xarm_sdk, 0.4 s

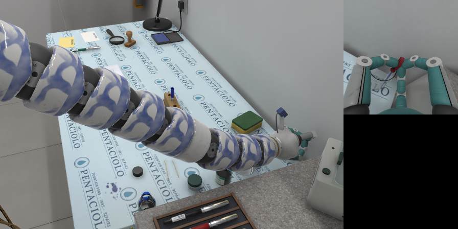R 937 168 93, 87 43 -25, 43 -90 -6, 4, tips 0 -14 131, 7 5 131, -6 5 131. Camera 484 -490 723, 7 79 -62, 100 -8 0
arm.set_servo_cartesian([936.6, 167.6, 92.7, -166.8, -74.8, 12.5])
arm.set_gripper_position(23)
arm.move_thumb(0.0, -13.6, 131.3)
arm.move_index(7.2, 5.2, 130.7)
arm.move_middle(-5.5, 4.8, 131.2)

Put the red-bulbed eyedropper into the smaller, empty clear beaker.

arm.set_servo_cartesian([935.9, 167.5, 93.0, -166.8, -74.8, 12.5])
arm.set_gripper_position(22)
arm.move_thumb(0.0, -14.6, 131.3)
arm.move_index(8.2, 5.2, 130.7)
arm.move_middle(-6.5, 4.9, 131.2)
